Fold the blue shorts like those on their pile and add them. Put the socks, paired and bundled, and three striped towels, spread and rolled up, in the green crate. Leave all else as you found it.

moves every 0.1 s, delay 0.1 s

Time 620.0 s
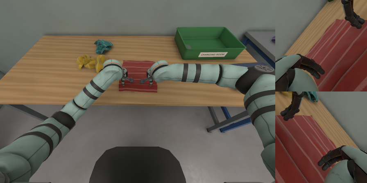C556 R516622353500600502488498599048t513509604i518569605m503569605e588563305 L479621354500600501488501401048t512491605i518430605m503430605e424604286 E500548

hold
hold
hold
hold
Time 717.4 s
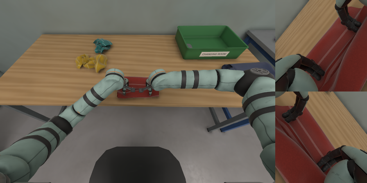C557 R515630337502599488486512598040t513513604i518566606m503566605e588565301 L480630337498599488486488402040t513487604i517434605m503434605e421606278 E500548

R499498480 L500498481
R500498483 L500498483
R500499486i500501500 L500500485
R500499489 L500501489
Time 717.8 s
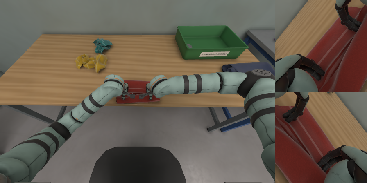C557 R515630329502599488486512598040t513513604i518565605m503566605e590565300 L480630330498599488486488402040t513487604i517435605m503434605e420609274 E500548

R500500492 L500500493
R500500495 L500500495
hold
Lt499500500
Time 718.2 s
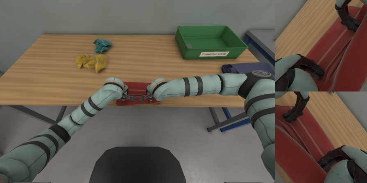C557 R515630326502599488486513598040t513513604i518566605m503566605e590566299 L480630327498599488486488402040t513487604i517435605m503434605e420611272 E500548

L500500499
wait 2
R500499498i499500500 Lt500501500i501500500
R500500496 L500500498
R500500494i499500501 L500500497
R500499492 L500500497
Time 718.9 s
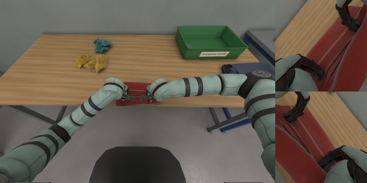C557 R515630326502599488486513598040t513513604i517566605m503566605e590566299 L481630327498599488486488402040t512487604i518435605m503434605e420611272 E500548

R500499492i500499501 L500500497
R500500494 L500500497
R500501496 Li500499500
Ri501498499
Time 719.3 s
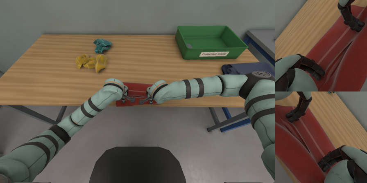C557 R515630323502599488486512598041t513513604i517567606m503566605e591566299 L481630326498599488486488402040t512487604i518435605m503434605e420611271 E500548

R500500497
hold
Ri500499500 Lt501500501
hold
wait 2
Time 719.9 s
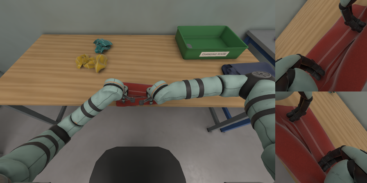C557 R515630323502599488486512598040t513513604i518565605m503566605e591566299 L481630326498599488486488402040t513487605i518434605m503434605e420611271 E500548

R500495500501500500500t500498500i500501500m500502500 Li499500501
R499492501i500502500
R499487502502500501500
R499484502503500501500 L500500499t500500499
R500485500506500501500t500499500
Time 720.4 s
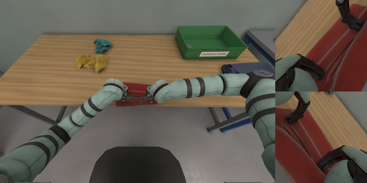C557 R515627323502599489486511598043t513512604i518567605m503568605e591565299 L481630326498599488486488402040t513487605i517435606m503434605e420611271 E500548

R500488497510500502500
R500492494513500502500
R500495490516500502500 Li500500499
R500496487517500502500
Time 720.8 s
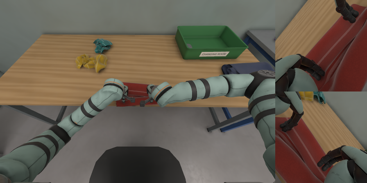C557 R515622323499600503486496599044t513511604i518567605m503568605e593565298 L481630326498599488486488402040t513487604i517434606m503434605e420611271 E500548

R500497486516500502500 Li501500499
R500499487516500502500
R500501489517500502500e499520492
R500507490516500502500e498519492
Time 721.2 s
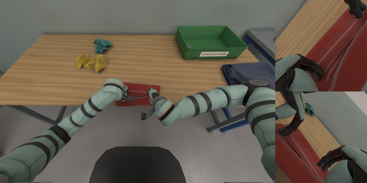C557 R515621319496597525486475596044t513511604i518567605m503568605e593574295 L481630326498599488486488402040t513487604i518435605m503434605e420611271 E500548

R500513492513500502500e498520491
R500516494511500502500e498518492
R500515495509500501500e497515494
R500512496507500501500e497511496 Lt500500501
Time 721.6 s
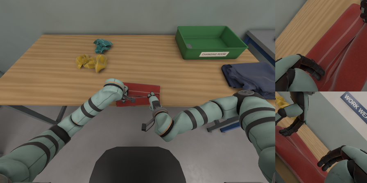C557 R515626316493588547488452587044t513511604i518567605m503568605e592582291 L481630326498599488486488402040t513487604i518434605m503434605e420611271 E500548

R500508497505500501500
R500503498
hold
R500499499
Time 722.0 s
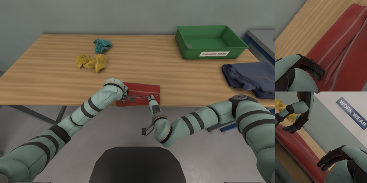C557 R515630315492584554488446583044t513511604i518567605m503568605e591586290 L481630326498599488486488402040t513487605i518435605m503435605e420611271 E500548

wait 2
R500499502
R500498506500500499500 Lt500501499
R500498507
R500498506 Lm500499501
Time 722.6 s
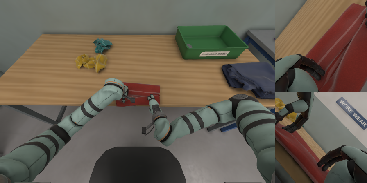C557 R516630317492584554488446583044t513511604i518567605m503568605e591585290 L481630326498599488486488402040t513487605i518435605m503434605e420611271 E500548

R500497505
R499496505
R499494503
R500492501
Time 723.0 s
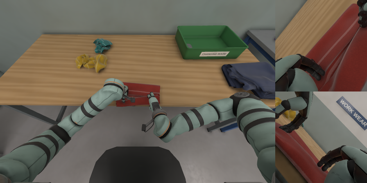C557 R515629320492584554488446583044t513511604i518567605m503568605e591583291 L481630326498599488486488402040t513488604i518435605m503434605e420611271 E500548

R500492501
R500493503
R500494505e499492505 Lt500499500
R500495505
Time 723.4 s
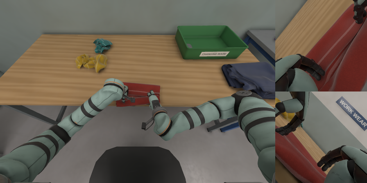C557 R515627321492584554488446583044t513511604i518567605m503568605e592582292 L481630326498599488486488402041t513488604i518435605m503434605e420611271 E500548

R500497506
R500498506
R499498503
Lm500499500
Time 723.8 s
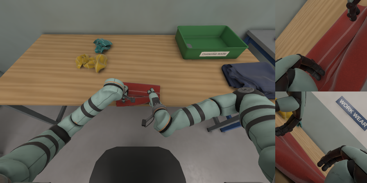C557 R516626324493584554488446583044t513511604i518567605m503568605e592579293 L481630326498599488486488402040t513487604i518435605m503435605e420611271 E500548

Lt500500501
hold
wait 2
R500499498t500503500i500497500m500498500
R501500497t500505500i500495500m500496500
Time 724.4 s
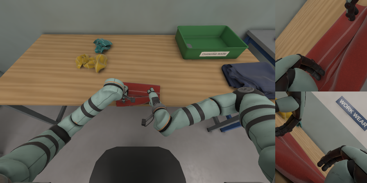C557 R515626324493584554488446583044t513511604i518567605m503568605e592579293 L481630326498599488486488402040t513487605i518435605m503434605e420611271 E500548

R501500497t500505500m500495500
R500500497t500505500i500495500m500496500
R500500497t500504500i500495500m500496500 Lm500499501
R500500497t500504500i500495500m500496500
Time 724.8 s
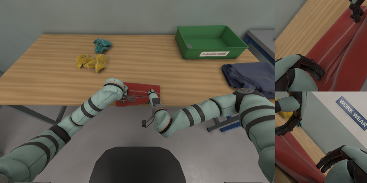C557 R516626323493584554488446583033t513516604i518561605m503563605e592580293 L481630326498599488486488402040t513487605i518435605m503434605e420611271 E500548

R500500497t500504500i500495500m500496500 Lt500500499
R500500497t500504500i500495500m500496500
R500500497t500504500i500495500m500496500
R500500497t500504500i500495500m500496500
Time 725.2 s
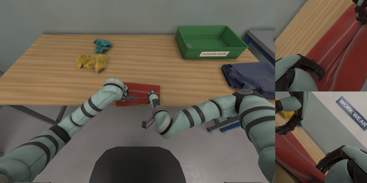C557 R516627322493584554488446583024t513520605i518555605m504558605e592581292 L481630326498599488486488402040t513487604i518435605m504434605e420611271 E500548

R500500497t500504500i500495500m500496500
R500500497501500500500t500504500i500495500m500496500
R500500497t500504500i500495500m500496500
R501500498t500505500i500494500m500496500
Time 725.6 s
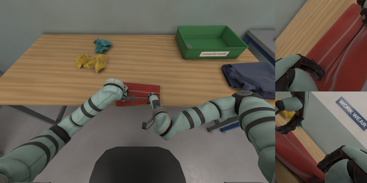C557 R516628321493584554488445583014t513525605i518550606m504553605e592582292 L481630326498599488486488402040t513487604i518435605m504434605e420611271 E500548

R501500498t500505500i500494500m500496500 Lm500498500
R500500497t499505500i500494500m500496501
Rt499505500i500493499m500496501
Rt500506500i500493498m500495500
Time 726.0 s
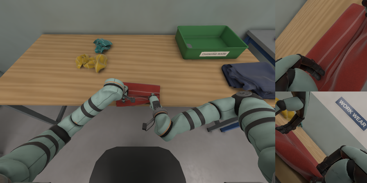C557 R516628320493584554488445583005t513529605i518545606m504549606e592582291 L481630326498599488486488402040t513487604i518435605m504434605e420611271 E500548

R500499499t500507500m500494500 Lt500500501
Rt501504499i499498499m500494499
Rm500494499
Rt502507498i499497499m500497499
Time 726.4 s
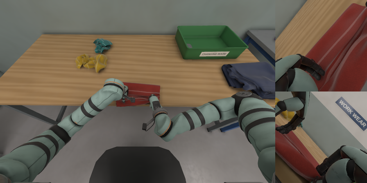C557 R516628320493584554488445583003t511527606i518542605m503543606e592583291 L481630326498599488486488402040t513487605i518434605m504434605e420611271 E500548

Rt502516496i500494498m500498498
Rt503522494i499491496m500497498 Lm500499501
Rt503524492i499488495m500495497
hold
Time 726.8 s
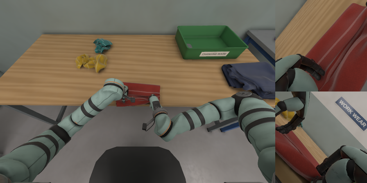C557 R516628320493584554488445583001t511529606i518542606m503543606e592583291 L481630326498599488486488402040t513487605i518434605m504434605e420611271 E500548

Rm501494497
Lt500501499
hold
hold
hold
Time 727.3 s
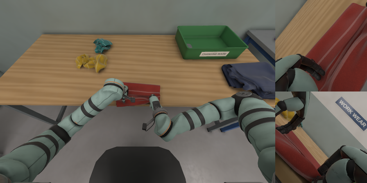C557 R516628320493584554488445583001t510530606i514542605m504543606e592583291 L481630326498599488486488402040t513487604i518434605m504434605e420611271 E500548

L500496500t499502500i500498501m500497501
L500492501501500500500m499496500
L500488502502500500500t500502500m500498500
L500485501503500499500t500501500m500500499
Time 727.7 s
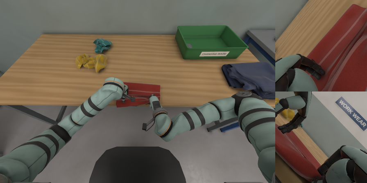C557 R516628320493584554488445583001t510530606i514542605m504543606e592583291 L481628326498599489486489402044t512489604i518433606m503431606e420611271 E500548

L500484499505500499500
L500486497507500499500
L500491493511500499500
L499494488514500498500
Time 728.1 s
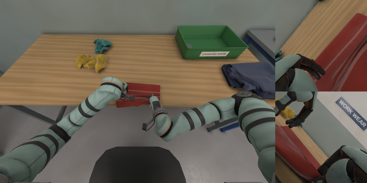C557 R516628320493584554488445583001t510530606i514542605m504543606e592583291 L481622326500600498486498401045t512489604i518432606m503432605e420611272 E500548

L499496484514500498500
L500497482513500498500
L500498482513500498500
L499499483514500498500
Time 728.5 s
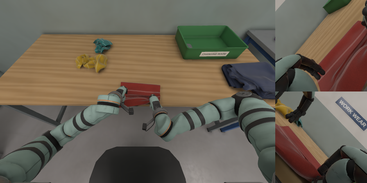C557 R516628320493584554488445583001t510530606i514542605m504543605e593583291 L481621320503598519486519403045t512489604i518432606m503432605e414613265 E500548

L499501486515500498500e481497488
L500504489515500498500e482495491
L500509491513500498500
L499513493510500498500
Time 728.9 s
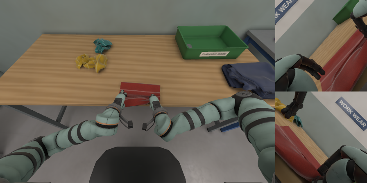C557 R516628320493584554488445583001t510530606i514542605m504543605e593583291 L481622316505591540488541410045t512489604i518432606m503432605e406612259 E500548

L499514495509501499500
L500514497508501499500
L500511498506500499500
L500507498
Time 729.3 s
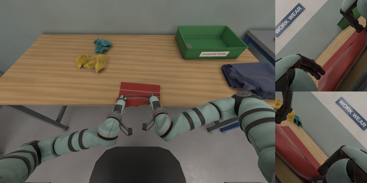C557 R516628320493584554488445583001t510530606i514542605m504543605e593583291 L481629314507585552488552416045t512489604i518432606m503432605e402611255 E500548

L500503499502500500500
L500501499501500500500
L500499499
hold
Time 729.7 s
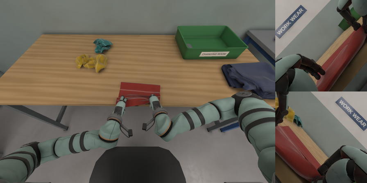C557 R516628320493584554488445583001t510530606i514542605m504543605e592583291 L481630314508584554488555417045t512489604i518432606m503432605e401611254 E500548

hold
L500499503
L500499506
L500498506e500497508
L500498506
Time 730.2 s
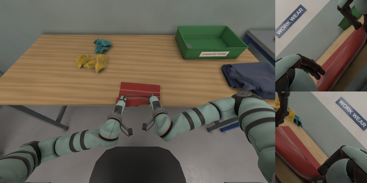C557 R516628320493584554488445583001t510530606i514542605m504543605e592583291 L480630316507584554488554417045t512489604i518432606m503432605e402611255 E500548

L500498506
L500497506
L500496505
L500494504
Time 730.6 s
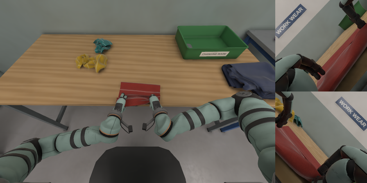C557 R516628320493584554488445583001t510530606i514542605m504543605e593583291 L480630319508584554488554417045t512489604i518432606m503432605e402610257 E500548

L500493502
L500492501
L500492502
L501493504
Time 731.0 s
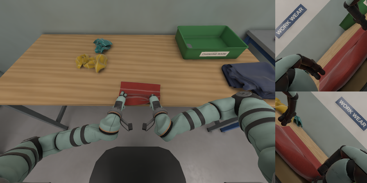C557 R516628320493584554488445583001t510530606i514542605m504543605e593583291 L480627320508584554488554417045t512489604i518432606m503432605e402610258 E500548

L501495505
L500496505
hold
L500498500
